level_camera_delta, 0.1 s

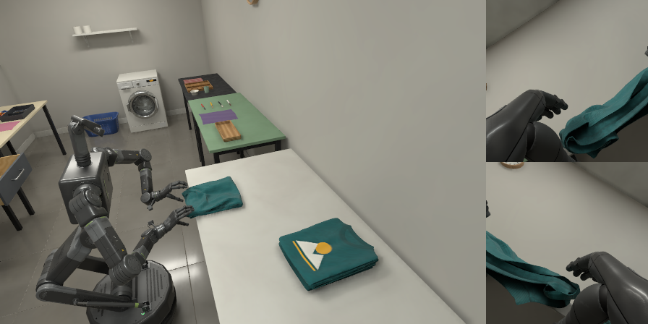R -371 1013 1214, 81 37 46, 33 -93 18, 94, tips 15 -8 124, 21 102 126, 4 101 125, -13 101 122, -28 101 104. L -437 1011 1425, 92 37 9, -37 93 -4, 94, tips 15 8 124, 21 -101 126, 4 -101 125, -13 -101 122, -28 -100 105. Base. Camera 1817, -4 50 87, 100 7 0

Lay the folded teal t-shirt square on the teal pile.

R513500506500500499499t500500500i500500500m500500500r500500500l500500500 L514501502500500498500t500500500i500500500m500500500r500500500l500499500 B500500500
